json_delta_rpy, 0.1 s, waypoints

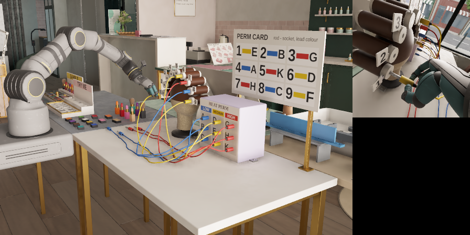R 620 117 162, 47 -1 -88, -3 -100 0, 4, tips 15 27 90, 16 49 92, 6 38 53. Base. Camera -204 -1298 486, 53 81 -25, 83 -55 0

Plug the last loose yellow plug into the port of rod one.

{"arm": {"position": {"x": 9.8, "y": 0.6, "z": 3.6}, "grip": 0.00, "thumb": {"thumb_x": 1.0, "thumb_y": 10.9, "thumb_z": -5.0}, "index": {"index_x": 1.6, "index_y": -11.2, "index_z": -6.0}, "middle": {"middle_x": 0.0, "middle_y": -0.2, "middle_z": 0.3}}, "base": {"forward": 0.0, "left": 0.3, "turn_left": 0.0}}
